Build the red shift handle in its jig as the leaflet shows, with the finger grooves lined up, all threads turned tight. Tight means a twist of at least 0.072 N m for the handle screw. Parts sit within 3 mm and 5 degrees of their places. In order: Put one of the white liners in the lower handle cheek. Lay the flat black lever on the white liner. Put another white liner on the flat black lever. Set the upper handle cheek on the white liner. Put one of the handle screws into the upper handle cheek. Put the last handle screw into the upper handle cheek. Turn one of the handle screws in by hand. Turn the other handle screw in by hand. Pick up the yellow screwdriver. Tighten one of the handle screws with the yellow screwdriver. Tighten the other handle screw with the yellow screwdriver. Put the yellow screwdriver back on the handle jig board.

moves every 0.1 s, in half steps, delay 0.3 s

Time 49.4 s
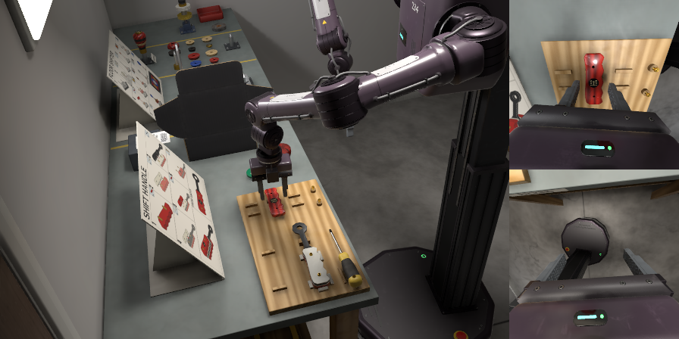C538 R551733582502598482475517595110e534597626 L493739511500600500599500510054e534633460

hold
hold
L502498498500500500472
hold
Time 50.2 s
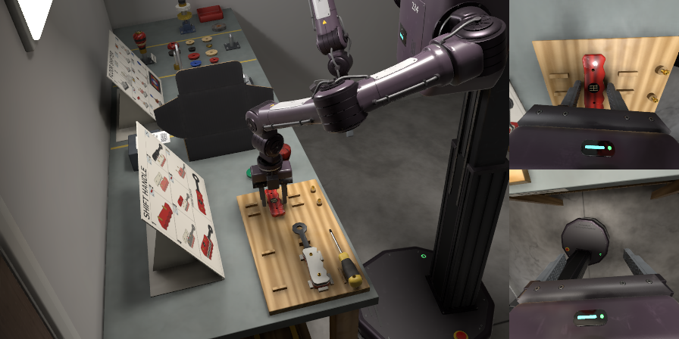C538 R551733582502598482475517595110e534597626 L492744510501600500600499509038e534636462

L504496499
L504484499
L505470493
L512458469
L523454442
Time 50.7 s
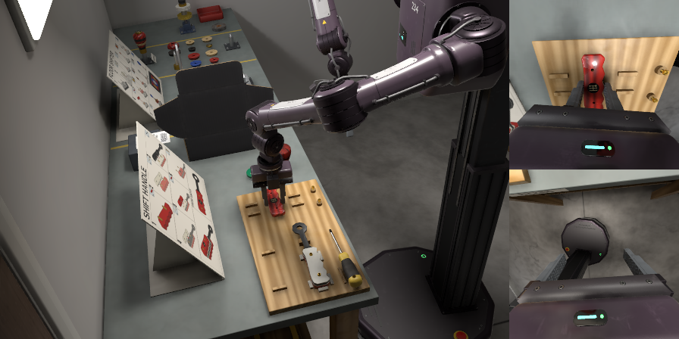C538 R551733582502598482475517595110e534597626 L493743510501600500600499509037e534636462

L531470421e524472424
L535488410e530480425
L538498405500500500500e536486426
L538498405
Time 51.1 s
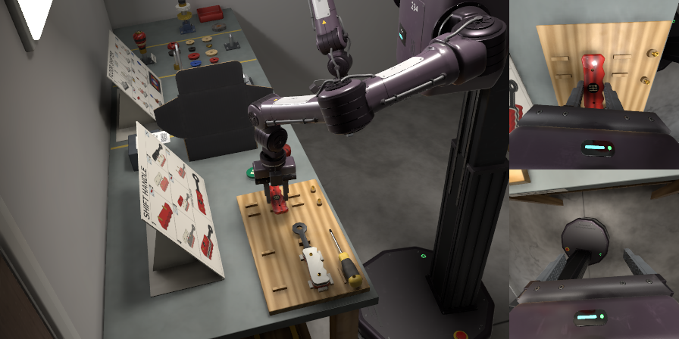C538 R551733582502598482475517595110e534597626 L497734499500600500600500509037e537630448

L537496407
L537496407
L537498407
L536498405e555486446
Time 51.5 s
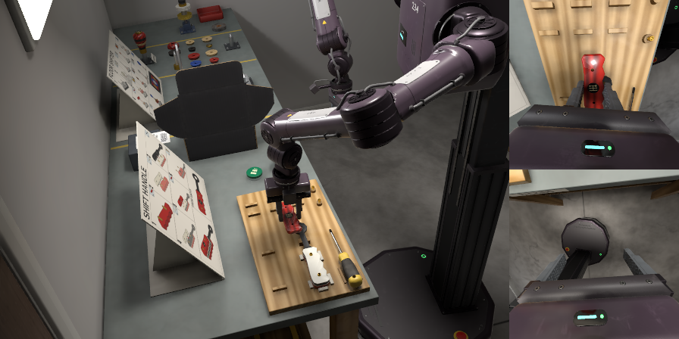C538 R551733581502598482475517595110e534597626 L504734481500600500600500509037e544627435

L537498407e554484453
L534500414
L526510436
L517518462
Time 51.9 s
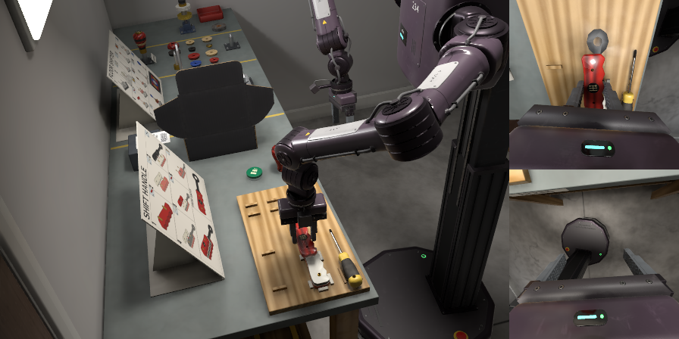C538 R551733581502598483475517595110e534597626 L511734460500600500600500509037e557624420

L511518484
L504514497
L500508502
hold
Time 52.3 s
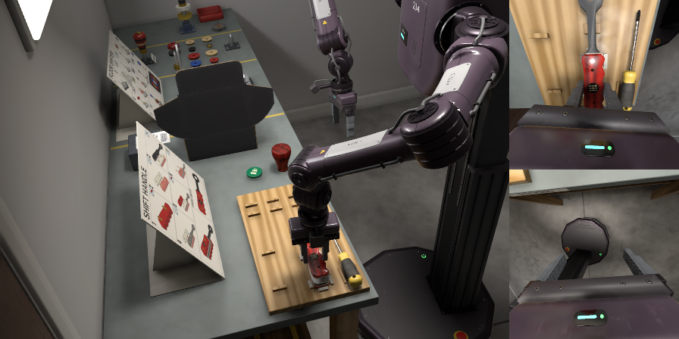C538 R551733581502598483475517595110e534597626 L516737447500600500600500509037e567624414

hold
hold
hold
hold
hold
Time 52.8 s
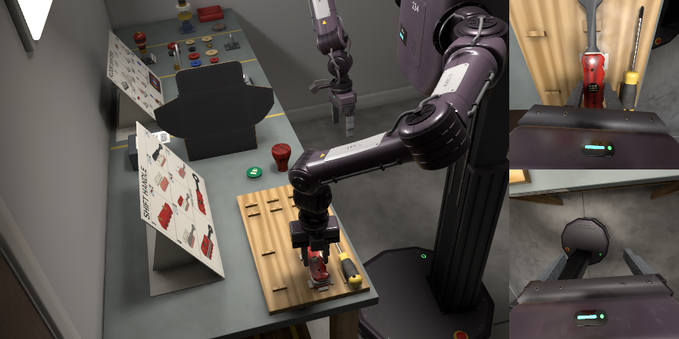C538 R551733581502598483475517595110e534597626 L516738447500600500600500509037e566625414

L502500502
L503504504
L503506504500502500500
L500504502
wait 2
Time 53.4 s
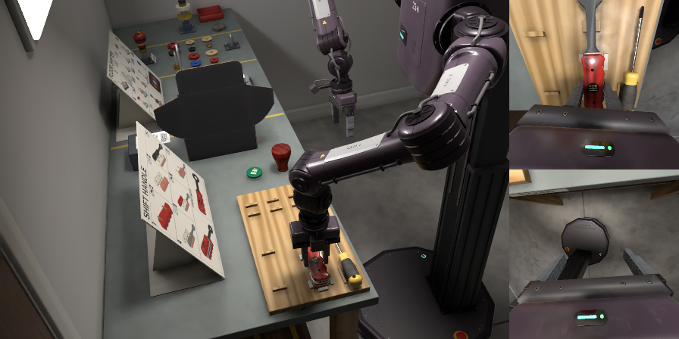C538 R551733581502598483475517595110e534597626 L516739448500600500600500509037e566625414

hold
hold
L502498500
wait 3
L502500502
L502502502500500500517
hold
hold
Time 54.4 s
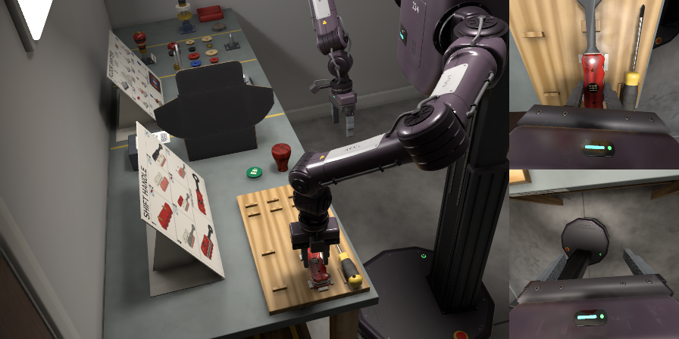C538 R551733581502598483475517595110e534597626 L516740448500600500600500509037e566625414

hold
hold
hold
L502496502500498500468
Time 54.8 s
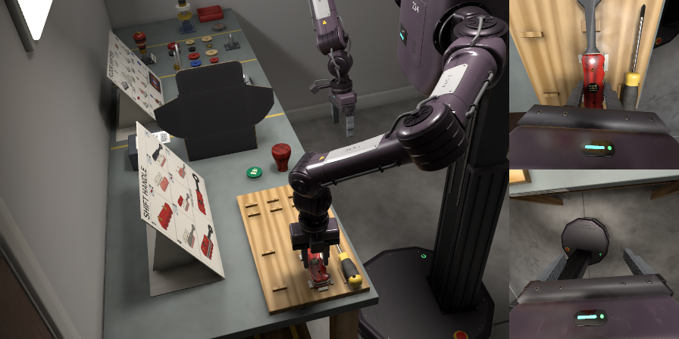C538 R551733581502598483475517595110e534597626 L516740448500600500600500509037e566625414

L502484502500494500500
L502472508500488502500
L505468534500476500500
L508470564500464500500
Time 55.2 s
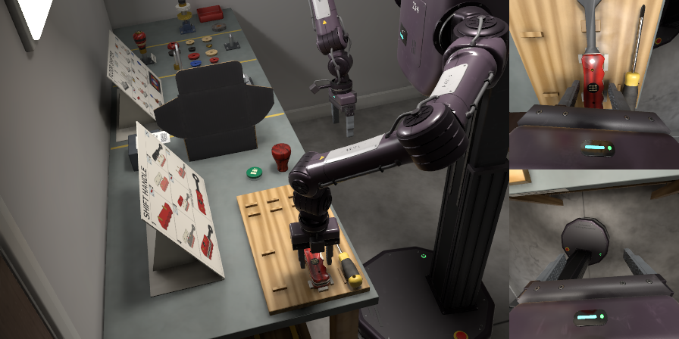C538 R551733581502598483475517595110e534597626 L516739448501600500600499510054e566625414

L509482586500460500500e462504526
L509496596500462498500e450510536
L507500600500462498500e446520545
L509500600500462500500e448524549
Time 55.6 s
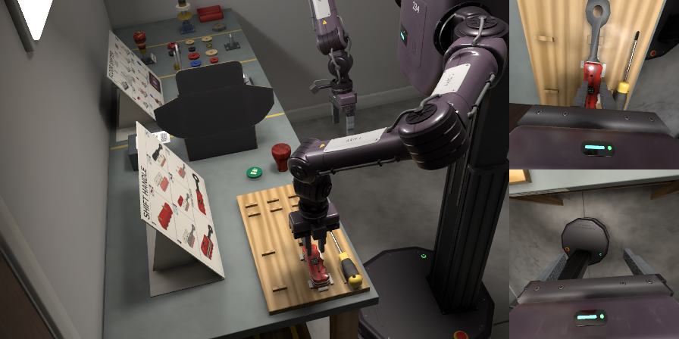C538 R551733581502598483475517595110e534597626 L517734455500600500596500527022e565625415

L509500600500462500500e451522550
L509500598500462500500e450526559
L509500598500462500500e453526562
L509500598500462500500e456524566
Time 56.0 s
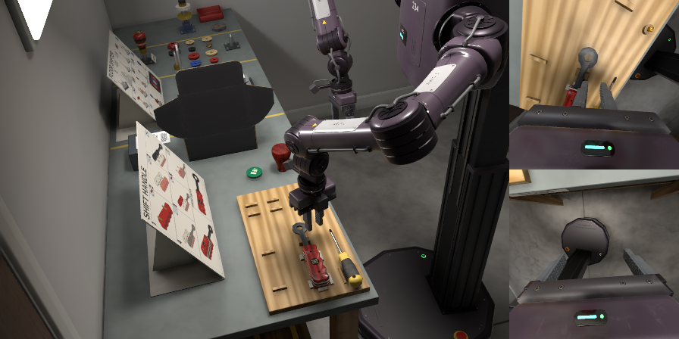C538 R551733582502598483475517595110e534597626 L518733479500600500582500557022e552629426

L509500598500462502500e459524571
L509500598500462502500
L508504592500464500500
L508510584502466500500
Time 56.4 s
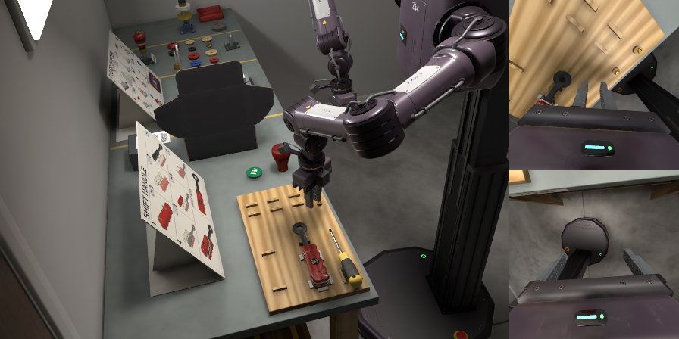C538 R551733582502598483475517595110e534597626 L520734499500600500566500576022e544633437

L507516556502478500500
L503520528500490500500
L502514508
hold
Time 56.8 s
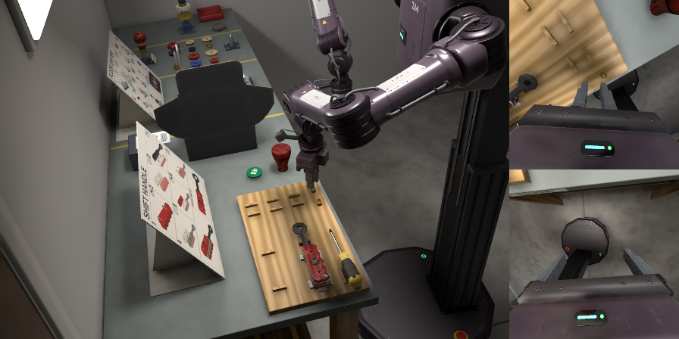C538 R551733582502598482475517595110e534597626 L521735519500600500542500591022e538640453

hold
hold
hold
hold
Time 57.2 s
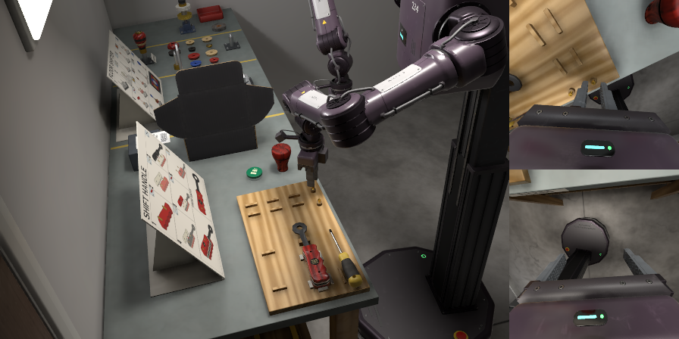C538 R551733582502598482475517595110e534597626 L521738523500600500538500592022e537642457

hold
L503498495
hold
hold
hold
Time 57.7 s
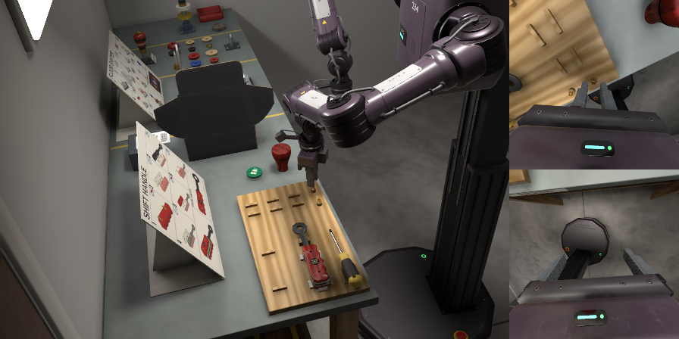C538 R551733582502598482475517595110e534597626 L521738523500600500538500592022e537642457

L502508498
L502516498
L502518500
L502516500500498502478
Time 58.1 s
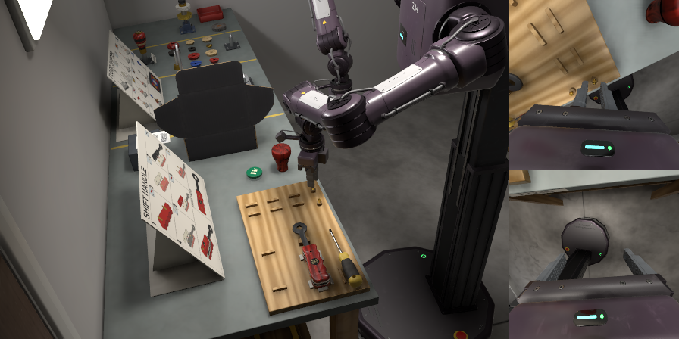C538 R551733582502598482475517595110e534597626 L521738523500600500538500592022e537642456

L504510497
L504504497500500500500
hold
hold
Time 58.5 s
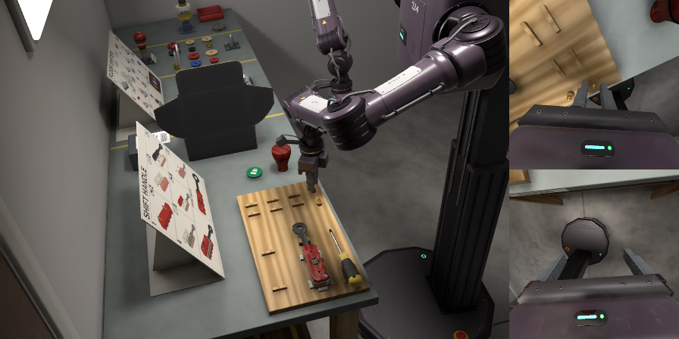C538 R551733582502598482475517595110e534597626 L521742523500600500537500593022e538644457

hold
hold
hold
L502496498
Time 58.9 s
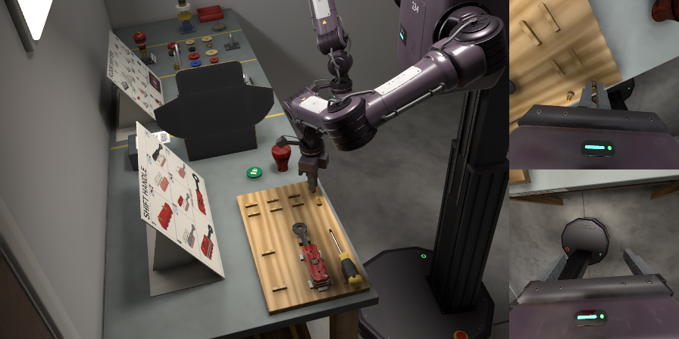C538 R551733582502598482475517595110e534597626 L521742523500600500538500593008e538644457

L502490498
L502482498
L502472500e495482497
L503462495500498500500e495476493
L500452480500484500500e498470478
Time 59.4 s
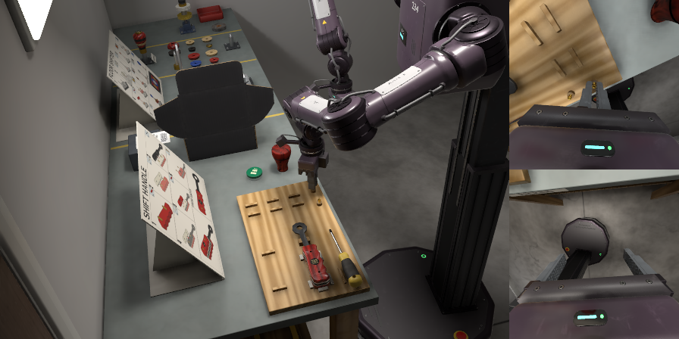C538 R551733582502598482475517595110e534597626 L521740523500600500538500593008e538644457

L498450460502468500500e503460461
L494466430500462500500e515466440
L494488407500462500500e529480427
L492496398500462500500
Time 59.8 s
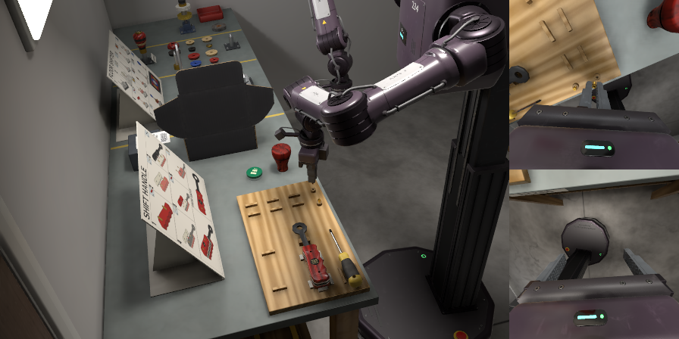C538 R551733582502598482475517595110e534597626 L521731519500600500526500597008e538636451

L490498398500460500500
L491498400500460500500
L491498402500462500500
L491496402500462500500
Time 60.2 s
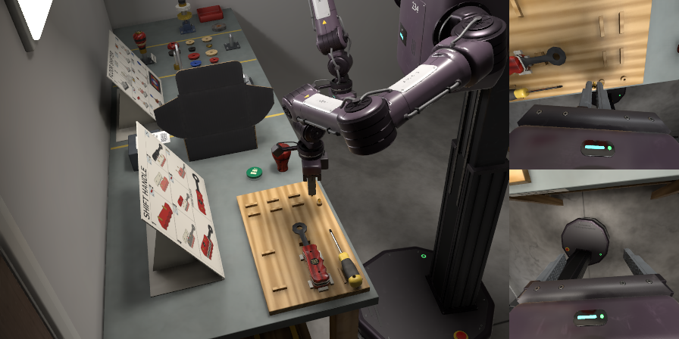C538 R551733581502598483475517595110e534597626 L518729497500600500496500600008e546633434

L493496400500462500500e548484452
L491498400500462500500
L489498404500462500500
L494504420500468500500
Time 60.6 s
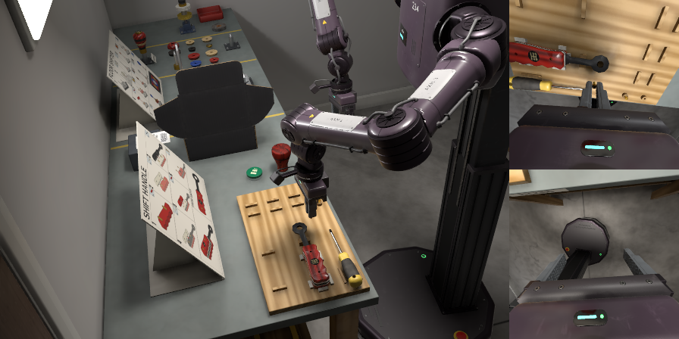C538 R551733582502598482475517595110e534597626 L517729478500600500470500595008e555632424

L496508440498476500500
L498512468498488500500
L500512492
L502508502500500500500
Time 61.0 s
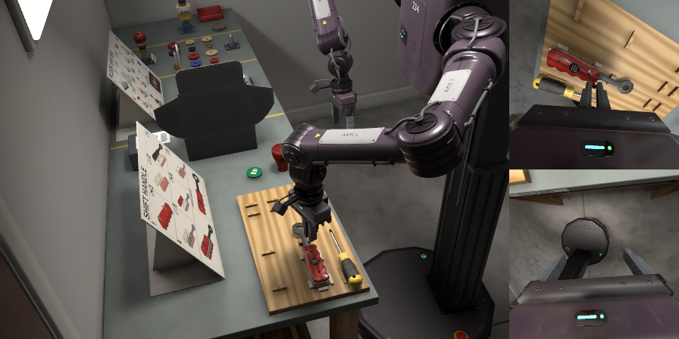C538 R551733581502598483475517595110e534597626 L514730457500600500444500583008e566630415

hold
L502498502
hold
hold
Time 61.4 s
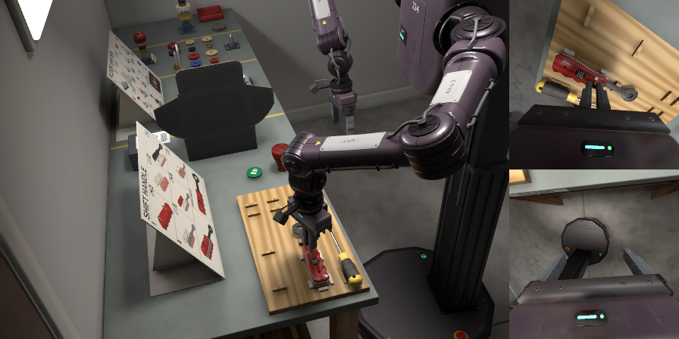C538 R551733581502598483475517595110e534597626 L514732456500600500443500582008e567630415

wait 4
L503498504
hold
hold
hold
L502504500498500498500
L502510500493500497500
L500512502
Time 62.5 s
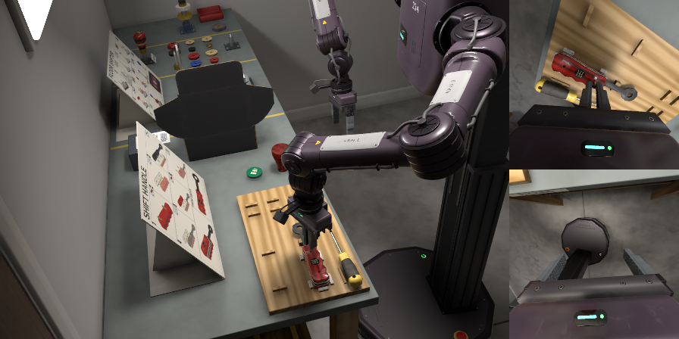C538 R551733581502598483475517595110e534597626 L514732456500600500443500582008e567630415

L500510502
L502508502
L502508502
L502508500
